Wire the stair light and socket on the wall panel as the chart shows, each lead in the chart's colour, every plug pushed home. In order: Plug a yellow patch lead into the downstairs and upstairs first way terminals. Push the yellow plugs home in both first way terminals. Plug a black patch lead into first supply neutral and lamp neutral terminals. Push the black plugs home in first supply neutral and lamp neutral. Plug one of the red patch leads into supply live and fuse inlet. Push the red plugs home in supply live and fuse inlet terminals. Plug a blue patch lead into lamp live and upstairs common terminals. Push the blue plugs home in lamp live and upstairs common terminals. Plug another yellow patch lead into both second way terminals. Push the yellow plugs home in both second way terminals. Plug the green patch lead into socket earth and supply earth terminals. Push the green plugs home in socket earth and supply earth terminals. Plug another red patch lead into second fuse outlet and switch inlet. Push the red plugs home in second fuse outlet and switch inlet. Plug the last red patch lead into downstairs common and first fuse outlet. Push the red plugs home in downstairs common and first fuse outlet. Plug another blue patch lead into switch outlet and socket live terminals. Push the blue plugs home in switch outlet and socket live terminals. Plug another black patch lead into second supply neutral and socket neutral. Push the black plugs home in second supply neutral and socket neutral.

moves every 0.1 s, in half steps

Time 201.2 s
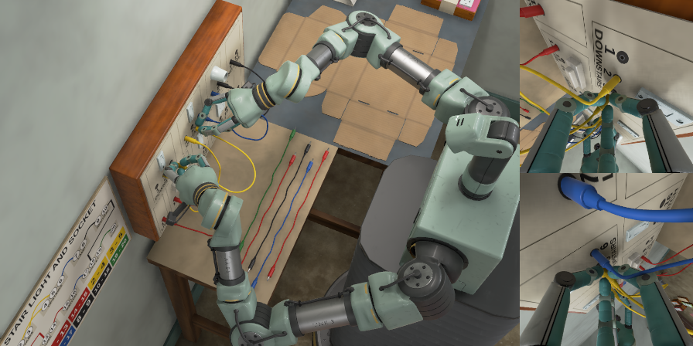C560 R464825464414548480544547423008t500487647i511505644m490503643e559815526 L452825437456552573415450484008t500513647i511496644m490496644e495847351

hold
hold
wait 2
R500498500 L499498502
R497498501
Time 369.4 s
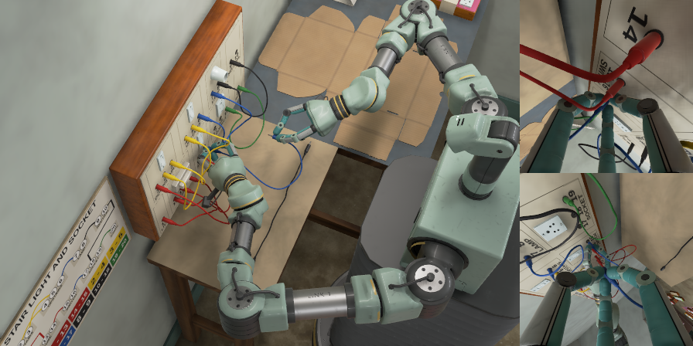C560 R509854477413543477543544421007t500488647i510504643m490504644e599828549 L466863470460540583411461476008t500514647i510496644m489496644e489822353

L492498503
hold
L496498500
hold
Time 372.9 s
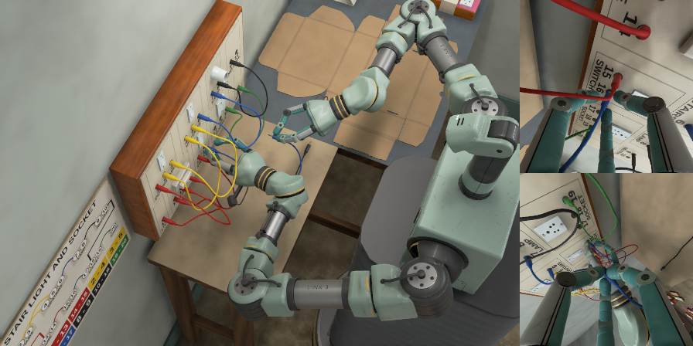C560 R509855477413543477543544421007t500488647i510504643m490504644e599828549 L468863471421517559444441442025t500520647i518490647m483490647e494847370

hold
hold
Lt500498500i499501500m503501500
Lt500494500i496502500m505503500
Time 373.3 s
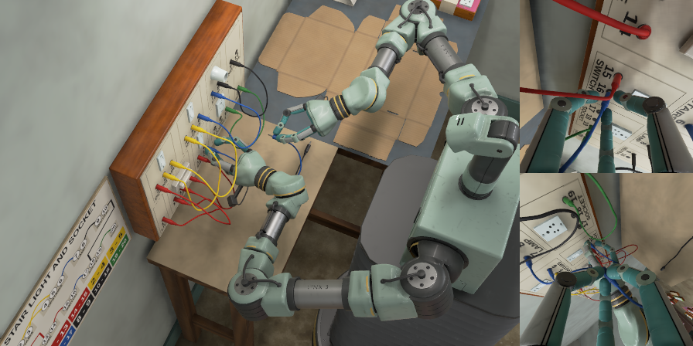C560 R509855477413543477543544421007t500488647i510504643m490504644e599828549 L468863471421517559444441442024t500520647i517490647m483490647e494847370

L501498496m506503500
Lt500494500i496502500m506503499
Lt500494500i496503500m506503499
Lt500494500i496503500m505503500
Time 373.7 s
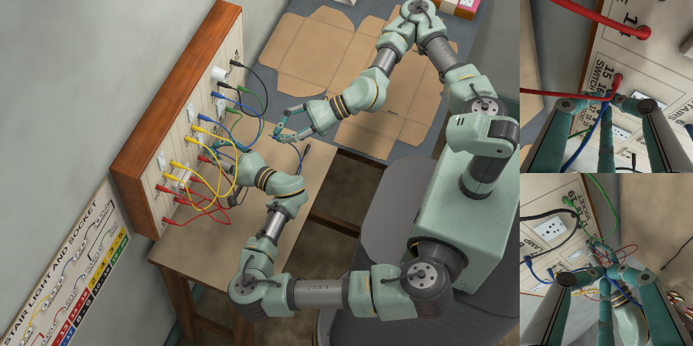C560 R509855477413543477543544421007t500488647i510504643m490504644e599828549 L468864471421517559444441442011t500513647i513493647m490494647e494847370

Lt500498500i495503500m502502500
L501498498t500493496i492505495m508505495
Lt500483490i480511486m520512485
Lt500477485i473515479m527515478
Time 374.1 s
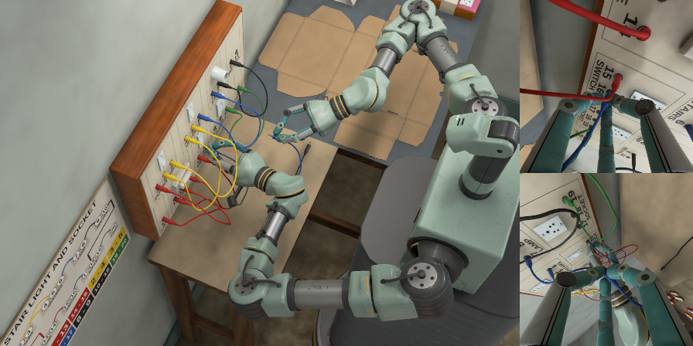C560 R509855477413543477543544421007t500488647i510504643m490504644e599828549 L467864471421517559444441442006t500510647i511494646m491495646e494847370

Lt500481489i478512484m523513483
Li477513484m523513483
Lt500481488i476514482m524513481
Lt500482489i477513483m523513483
Lt500480487i474515480m526514479
Lt500477485i472516477m528516476
Lt500476484i470517475m530516474
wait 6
L498498499
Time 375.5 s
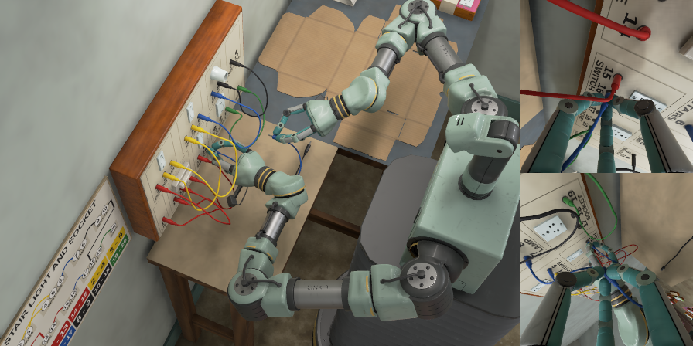C560 R509855477413543477543544421007t500488647i510504643m490504644e599828549 L467864471421517559444441442004t500509646i511494646m492496646e494847370

L496498500e497488503
L488498502
L483498504
L481498505
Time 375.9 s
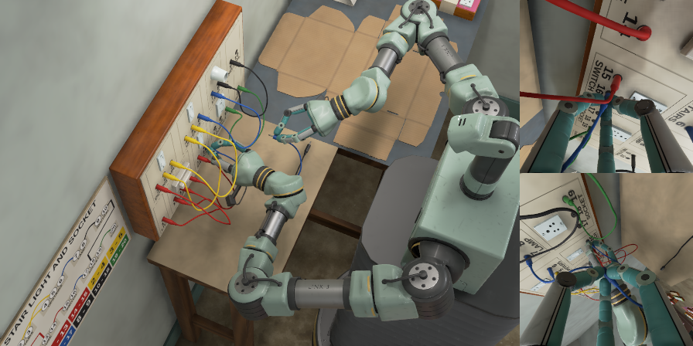C560 R510854477413543477543544421007t500488647i510504643m490504644e599828549 L467863472421517559444441442004t500508645i510493646m492495646e493845370

L480498507
L481498505t500478486i470518475
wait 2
L491500501t500480488i472516478m528515478
L494500500t500491495i486508492m514507492
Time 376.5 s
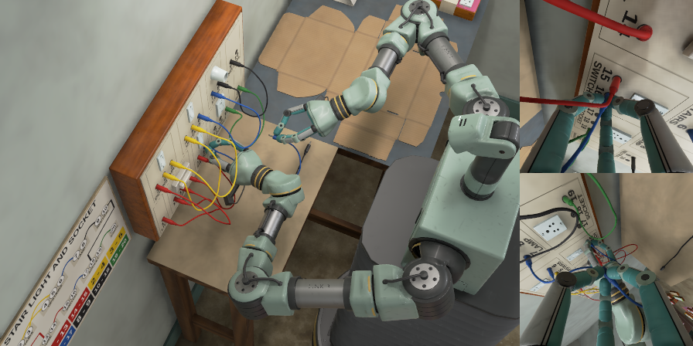C560 R510854477413543477543544421007t500488647i510504643m490504644e599828549 L466863472421517559444441442004t500509645i510493646m492495646e493845370

L498500499t500501500i500500501m500500501
L501500498t500501500i501499500m499499500
Lt500502500i502498500m498499500
L501498498t500503500i503498499m497498499
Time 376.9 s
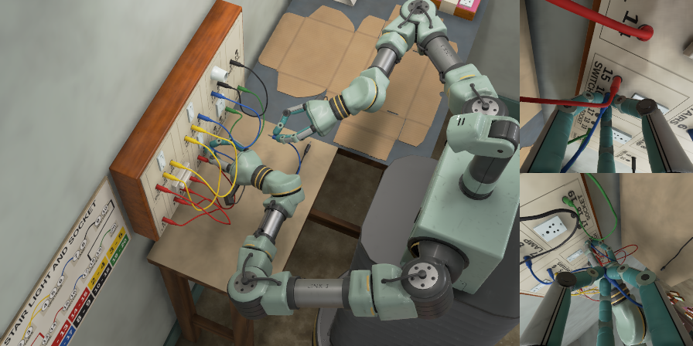C560 R509855477413543477543544421007t500488647i510504643m490504644e599828549 L465864472421517559444441442009t500512646i512492647m490494647e493845370

L507498494t500505500i504498500m495497500
L514496491t500505500i502499500
L522496487t500504500i501500500
L524496488
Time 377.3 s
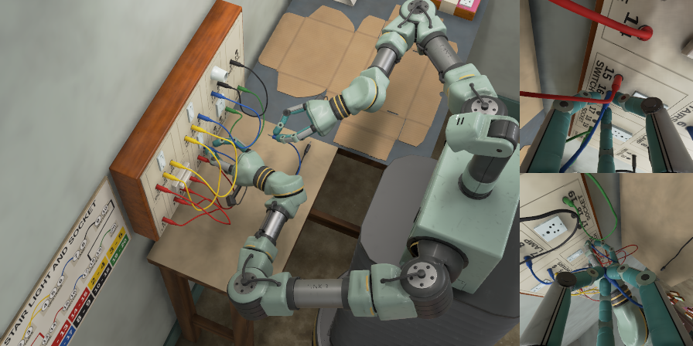C560 R509855477413543477543544421007t500488647i510504643m490504644e599828549 L467864471421517559444441442019t500517646i515491646m485491647e494846370

L519496490t500501501
L511496494
hold
hold
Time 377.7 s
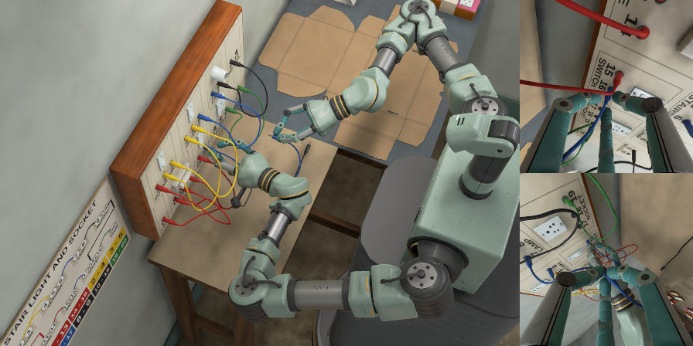C560 R509855477413543477543544421007t500488647i510504643m490504644e599828549 L470864470421517559444441442020t500518647i515491646m485491647e494848369

hold
L501496496499504497500t500508500i508496501m493496500
L501496496496510494500
L500494494494518487500
L500494494494524483500
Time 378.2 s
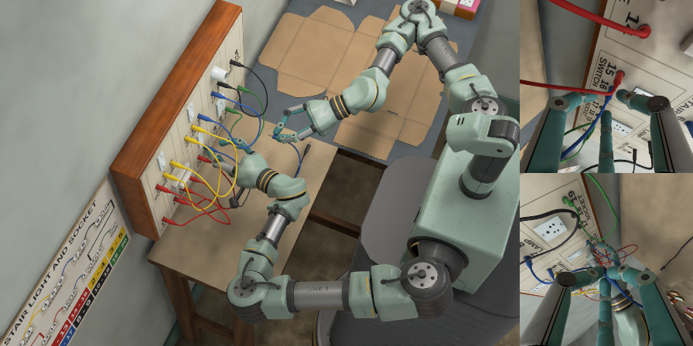C560 R509855477413543477543544421007t500488647i510504643m490504644e599828549 L470864470425521563439442446034t500526647i522488647m479487647e493844367

L500492489492526482500e481434456
L502490484491524484500
L507484477494518487500
R498496499 L516478470497510492500
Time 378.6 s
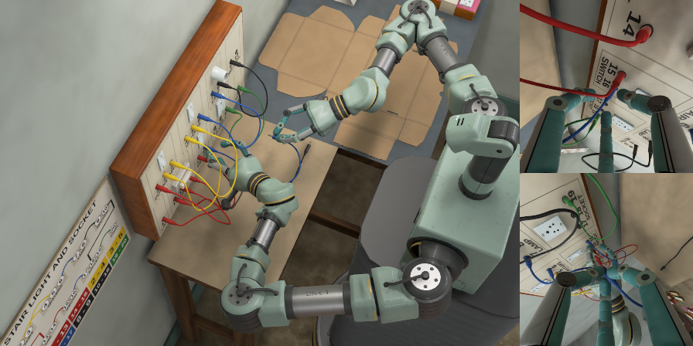C560 R509855477413543477543544421007t500488647i510504643m490504644e599828549 L470863468437531571426447459036t500526647i523487647m478487647e490834359

R489496500 L528474462498500495500
R478498502 L537472454495494496500
R459498505501500498500 L545478447490484494500
R445500509 L543486440484476492500
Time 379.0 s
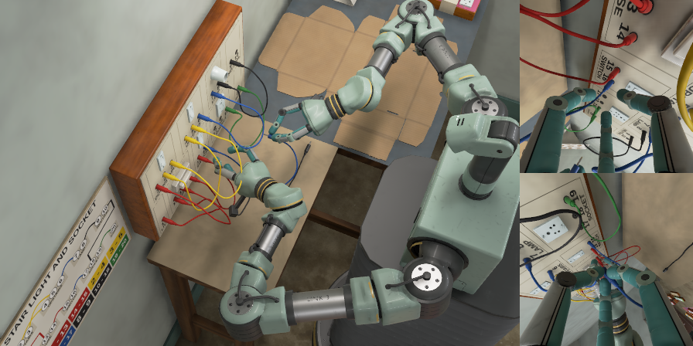C560 R505855478413543477543544421007t500488647i510504643m490504644e597828549 L476859460437536569425448458036t500526647i523487647m478487647e490831354

R435498513e461486489 L542496437481470488500e497482525
R434498515500502500500e462490487 L537502433480466486500
R436498516e464488488 L532510431478464485500
R440500515e465492486 L530518430476462484500
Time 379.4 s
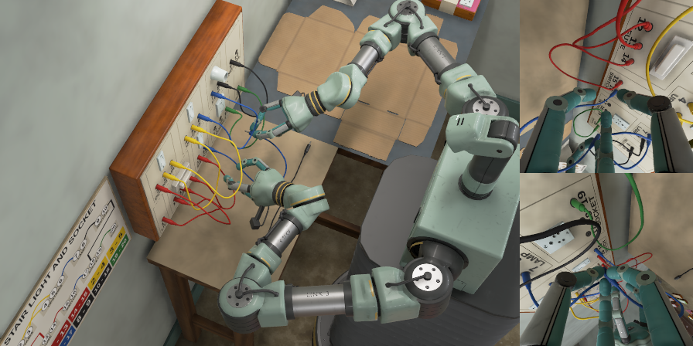C560 R493855481413544477543544421007t500488647i510504643m490504644e591825546 L483860448429549550430449450036t500526647i523487647m478487647e489828358

R444498517500500500500e470494488 L524524432475462486500
R448498518e474494490 L522528433475464486500
R452502518 L517532434477464487500
R458506514 L516534433477464487500
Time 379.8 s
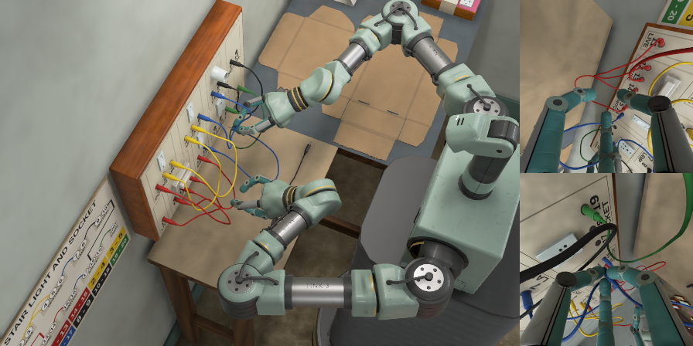C560 R483855484413544477543543421007t500488647i510504644m490504644e586824545 L486865435425561526437447443036t500526647i523487647m478487647e489824364

R470512510 L513538434477462487500
R480518507 L511538433475462486500
R488524504 L510540435476462484500
R492524503 L510540435476462484500
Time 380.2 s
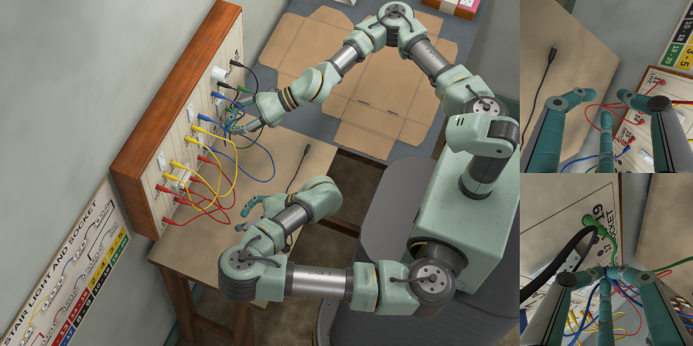C560 R478859486413544477543543421007t500488647i510504643m490504644e584826543 L488873423428569500446444438036t500526647i523487647m478487647e489814370

R496520500 L508542436478464485500
R496514500 L506542436477464487500
L504544435478464485500
R499502497 L504544435478464485500e499516497
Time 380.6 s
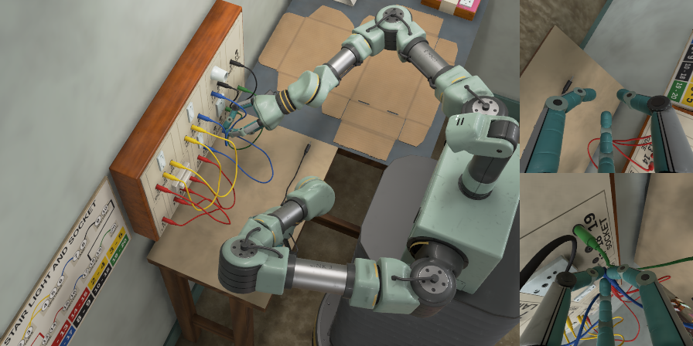C560 R477862486413544477543543421007t500488647i510504643m490504644e583828543 L489881410437574474455439434036t500526647i523487647m478487647e489811373

L501546436478464485500e497526490
L499546437478464485500e498532488
L492548439478464485500e500536489
L484548442478466485500e498538482
